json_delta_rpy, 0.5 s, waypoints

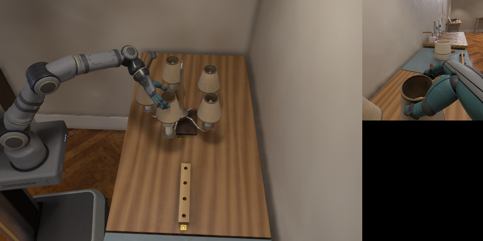R 627 51 308, 75 -13 -65, -16 -99 1, 62, tips 13 5 105, 17 80 107, 3 79 105. Base. Camera 563 -802 1165, 9 65 -76, 99 -13 1

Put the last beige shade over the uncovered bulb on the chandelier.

{"arm": {"position": {"x": -0.2, "y": -0.3, "z": -50.5}, "rotation": {"roll": 0.0, "pitch": 0.1, "yaw": 0.0}, "grip": 0.58, "thumb": {"thumb_x": -1.0, "thumb_y": 7.0, "thumb_z": 0.0}, "index": {"index_x": 0.1, "index_y": 0.6, "index_z": 0.0}, "middle": {"middle_x": 0.3, "middle_y": -6.8, "middle_z": -0.2}}, "base": {"forward": -0.1, "left": -0.1, "turn_left": 0.0}}
